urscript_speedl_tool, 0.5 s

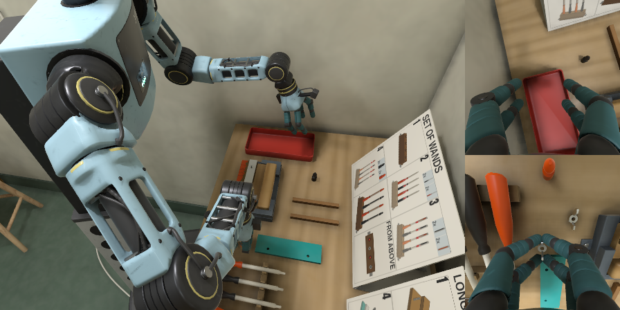R -32 798 419, 0 100 1, 21 -1 98, 0, tips 18 -8 130, 19 6 131, -19 7 131, -19 -7 131. L 184 706 796, 40 91 -9, -46 11 -88, 62, tips 19 39 131, 19 -39 131, -19 -39 131, -19 40 131. Base. Camera 837, -5 73 68, 100 7 0

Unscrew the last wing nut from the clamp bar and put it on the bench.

speedl(in_tool([0.001, -0.002, 0.027, 0.00, 0.00, 0.00]), a=5) # right
rq_move(255) # right
set_thumb([0.000, -0.008, 0.004]) # right
set_index([0.000, 0.012, 0.008]) # right
set_middle([0.000, 0.012, 0.006]) # right
set_ring([0.000, -0.012, 0.007]) # right
speedl(in_tool([0.000, 0.000, 0.000, 0.00, 0.00, 0.00]), a=5) # left
rq_move(112) # left
set_thumb([0.000, 0.000, 0.000]) # left
set_index([0.000, 0.000, 0.000]) # left
set_middle([0.000, 0.000, 0.000]) # left
set_ring([0.000, 0.000, 0.000]) # left
set_base([0.000, 0.000, 0.000])
